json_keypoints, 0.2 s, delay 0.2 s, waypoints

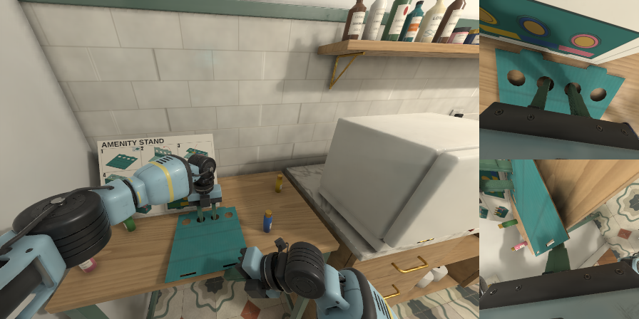R 434 18 19, 26 74 -62, -21 -59 -78, 0. L 632 105 16, -11 -2 -99, 18 -98 0, 36. Base. Head -1 29. Camera 209 -2 486, 88 -2 -48, -3 -100 0
{"right": {"points": [402.7, -70.1, 94.1, 436.3, 24.1, 27.0, 432.0, 12.4, 11.4]}, "left": {"points": [645.2, 107.7, 135.1, 637.3, 78.0, 15.8, 627.3, 132.8, 15.8]}, "base": [0.0, 0.0, 0.000], "head": [-0.025, 0.498]}

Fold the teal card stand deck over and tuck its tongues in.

{"right": {"points": [402.3, -70.9, 94.5, 436.5, 23.6, 28.1, 432.2, 12.0, 12.4]}, "left": {"points": [644.4, 107.3, 134.4, 635.5, 87.7, 15.0, 629.1, 122.7, 15.1]}, "base": [0.1, 0.0, 0.000]}
